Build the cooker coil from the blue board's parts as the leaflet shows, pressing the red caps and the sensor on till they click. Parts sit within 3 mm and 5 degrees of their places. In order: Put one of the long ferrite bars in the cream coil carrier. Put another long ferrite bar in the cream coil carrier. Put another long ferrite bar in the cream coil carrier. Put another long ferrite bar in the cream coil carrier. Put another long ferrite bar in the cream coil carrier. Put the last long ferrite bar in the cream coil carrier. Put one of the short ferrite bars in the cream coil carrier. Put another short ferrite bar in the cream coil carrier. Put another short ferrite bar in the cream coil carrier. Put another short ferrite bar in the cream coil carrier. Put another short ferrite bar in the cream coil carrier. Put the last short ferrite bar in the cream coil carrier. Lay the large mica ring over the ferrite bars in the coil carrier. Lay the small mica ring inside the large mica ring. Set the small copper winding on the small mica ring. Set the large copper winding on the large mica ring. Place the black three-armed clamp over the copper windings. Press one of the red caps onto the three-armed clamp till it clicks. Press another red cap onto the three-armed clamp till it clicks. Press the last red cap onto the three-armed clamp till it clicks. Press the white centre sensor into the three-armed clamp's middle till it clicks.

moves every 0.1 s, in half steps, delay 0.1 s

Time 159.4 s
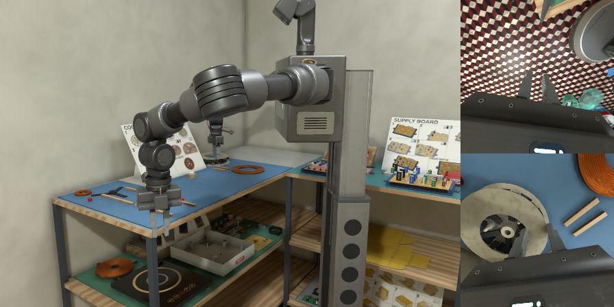C511 R481607743500600500537500407039e532505735 L452601480500600500594500534020e495506445

R500524500
R500520500
R500514500
R500508500
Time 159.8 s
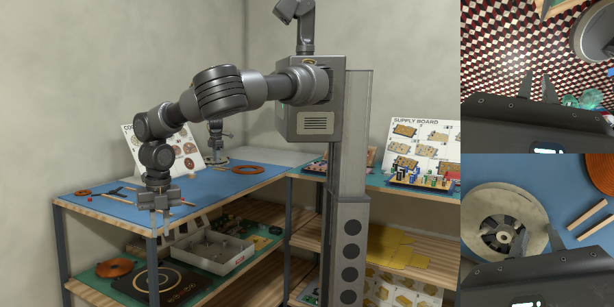C511 R481612743500600500537500407039e531507734 L452601480500600500594500534020e495506445

hold
R500500500
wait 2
R500500500500500500510
R500500500500500500506
hold
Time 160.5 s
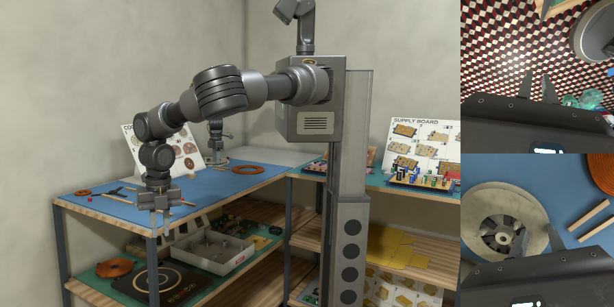C511 R481612743500600500537500407041e531507734 L452601480500600500594500534020e495506445

hold
R502488499
R502464499
R493452472502500499540
